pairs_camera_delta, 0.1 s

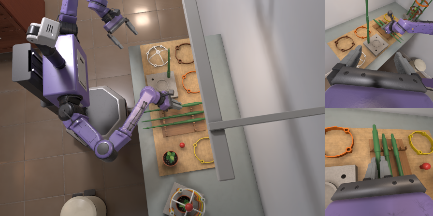R 88 -11 1463, 76 26 59, 15 82 -55, 13. L -168 -337 1333, 62 68 39, -66 72 -21, 94. Base. Camera 1477, -2 -30 -95

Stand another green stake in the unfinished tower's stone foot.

R: position x=+0 y=-2 z=-6 grip=-13 | L: position x=+0 y=+0 z=+0 | base forward=+0 left=+0 turn_left=+0.0
